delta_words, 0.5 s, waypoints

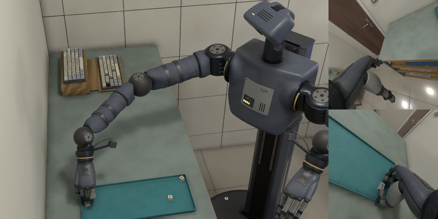R -256 1275 1154, 0 100 0, 10 0 -99, 16, tips 17 25 107, 17 68 107, 6 43 74, -10 40 66, -21 40 59. L 380 1061 922, 0 100 0, 68 0 74, 96, tips 15 12 123, 21 -106 124, 4 -106 125, -13 -107 122, -28 -104 102. Base. Camera 1284, 0 61 80, 100 -1 0

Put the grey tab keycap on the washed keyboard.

R down 5 near 4 tipaway 0 open 1t500499501i500500500m500500499l499500499 L away 1 B500500500
